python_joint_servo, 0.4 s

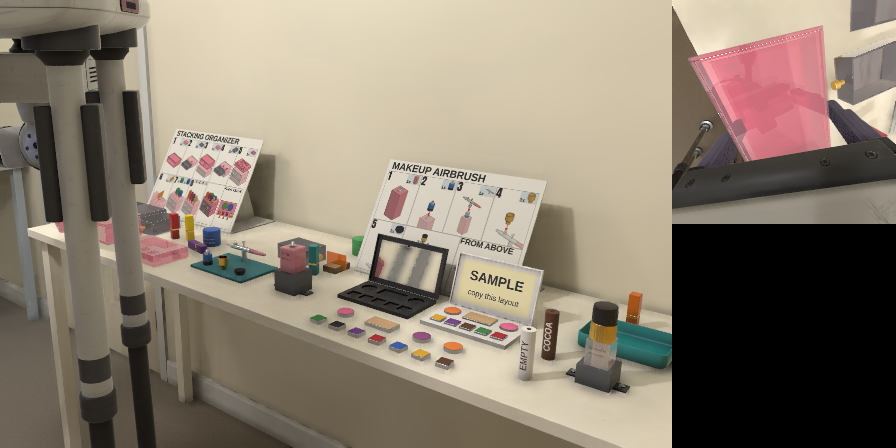R joints -68 82 96 113 99 72 89, 721 38 869, 18 -20 -96, 69 -67 27, 108. Torso joints 682. Base. Camera -1147 -452 1364, 96 -8 -27, -8 -100 1
arm.servo_j([-1.184, 1.426, 1.681, 1.973, 1.733, 1.256, 1.547])
arm.gripper.move(0.108)
torso.move(0.682)
base.move(0.000, 0.000, 0.000)

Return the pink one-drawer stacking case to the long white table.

arm.servo_j([-1.184, 1.405, 1.714, 1.963, 1.765, 1.232, 1.549])
arm.gripper.move(0.098)
